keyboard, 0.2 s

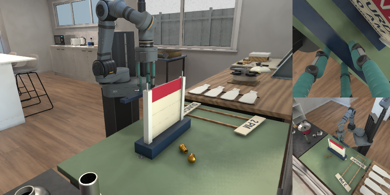R -3 262 889, -1 100 0, 76 1 -66, 44. Base. Camera 489, -1 32 95, 100 2 0

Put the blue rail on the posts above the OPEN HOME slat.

> d16 r43 s11 q1 x9
